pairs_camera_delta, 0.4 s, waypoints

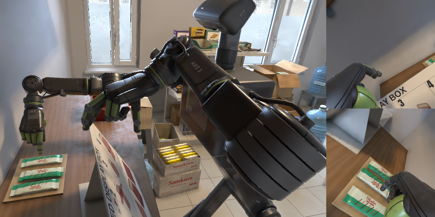R -452 134 869, -7 91 42, 31 42 -85, 45, tips 15 6 125, 15 87 126, 6 44 74, -10 40 66, -22 39 60. L -114 39 534, -30 90 31, 89 14 44, 96, tips 16 12 123, 23 -101 126, 6 -106 126, -10 -40 66, -21 -39 59. Base. Camera 597, 7 -91 -42

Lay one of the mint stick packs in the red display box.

R: position x=-10 y=+47 z=+13 rotation rx=-0.3 ry=+0.1 rz=+1.9 grip=-9 thumb thumb_x=+0 thumb_y=+6 thumb_z=+0 index index_x=+0 index_y=-5 index_z=+0 middle middle_x=-1 middle_y=+0 middle_z=+0 ring ring_x=+0 ring_y=+0 ring_z=+0 little little_x=+1 little_y=+0 little_z=+0 | L: position x=+0 y=+0 z=+0 thumb thumb_x=+0 thumb_y=-1 thumb_z=+1 index index_x=+0 index_y=-4 index_z=-2 middle middle_x=+0 middle_y=+0 middle_z=+0 ring ring_x=+0 ring_y=+0 ring_z=+0 little little_x=+0 little_y=+0 little_z=+0 | base forward=+0 left=+0 turn_left=+0.0
